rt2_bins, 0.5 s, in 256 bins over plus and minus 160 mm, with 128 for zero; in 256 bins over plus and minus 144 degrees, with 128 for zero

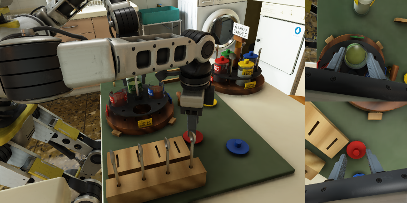R 561 -223 60, 0 0 -100, 33 94 0, 46. L 405 -18 104, -3 28 -96, 100 9 0, 51. Base. Camera 464 -627 400, -1 85 -53, 100 -5 -8

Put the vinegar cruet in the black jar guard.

0 128 128 109 128 128 128 149 128 128 128 128 128 128 160 128 128 128
